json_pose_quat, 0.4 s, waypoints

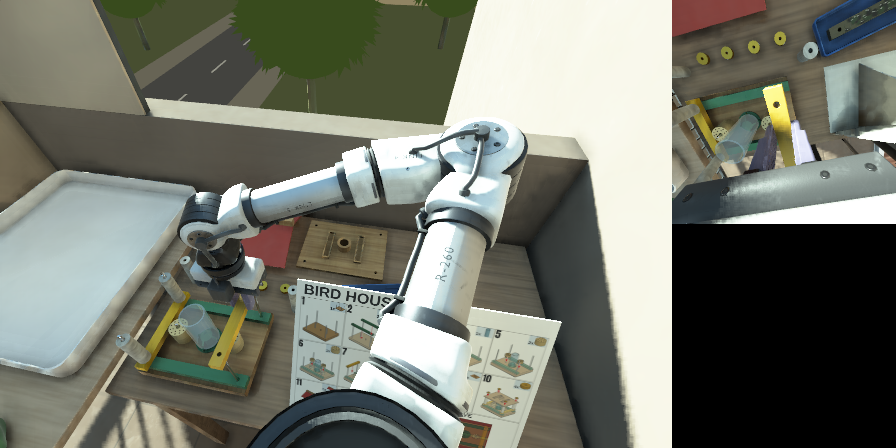R 535 213 177, 0 0 -100, -10 -100 0, 21. Base. Camera 250 7 717, 68 6 -73, 9 -100 0
{"arm": {"position": [0.535, 0.213, 0.177], "rotation": [0.002, 0.999, -0.049, 0.000], "gripper": 0.021}, "base": [0.000, 0.000, 0.000]}

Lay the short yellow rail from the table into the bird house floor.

{"arm": {"position": [0.535, 0.213, 0.121], "gripper": 0.000}}
